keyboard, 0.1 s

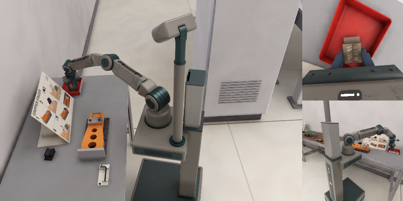R -618 1314 1675, -14 96 22, 84 -1 54, 43. Base. Camera 1356, -2 66 75, 100 4 0

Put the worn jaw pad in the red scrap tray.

> f5 s1 x10
